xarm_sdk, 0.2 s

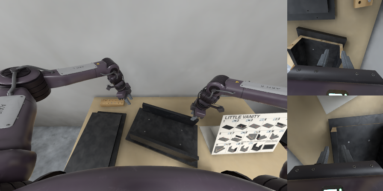R 436 -329 925, 0 0 -100, -94 34 0, 36. L 541 96 955, -9 -31 -95, 98 -21 -2, 36. Base. Head 0 50. Camera 133 -2 1500, 64 0 -77, 0 -100 0
right.set_servo_cartesian([435.5, -328.6, 925.0, -179.9, 0.0, -110.1])
right.set_gripper_position(278)
left.set_servo_cartesian([541.3, 96.2, 954.6, -178.5, 18.7, 78.2])
left.set_gripper_position(278)
base.move(0.0, 0.0, 0.0)
head.move(-0.1, 49.9)

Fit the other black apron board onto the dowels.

right.set_servo_cartesian([435.7, -328.4, 924.9, -179.9, 0.1, -110.2])
left.set_servo_cartesian([541.9, 41.6, 954.7, -179.0, 21.1, 75.0])
